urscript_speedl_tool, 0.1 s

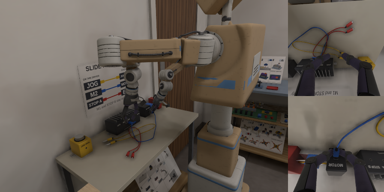R 27 506 1140, -40 86 30, -59 1 -81, 9, tips 0 -13 145, 0 13 146. L -96 388 801, -15 98 12, -62 0 -79, 30, tips 0 24 146, 0 -23 147. Base. Camera 550, -2 32 95, 100 6 0

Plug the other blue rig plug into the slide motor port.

speedl(in_tool([-0.015, -0.001, 0.009, 0.00, 0.00, 0.00]), a=5) # right
rq_move(255) # right
set_thumb([0.000, 0.000, 0.000]) # right
set_index([0.000, 0.000, 0.000]) # right
speedl(in_tool([0.000, 0.000, 0.000, 0.00, 0.00, 0.00]), a=5) # left
rq_move(193) # left
set_thumb([0.000, 0.000, 0.000]) # left
set_index([0.000, 0.000, 0.000]) # left
set_base([0.000, 0.000, 0.00])
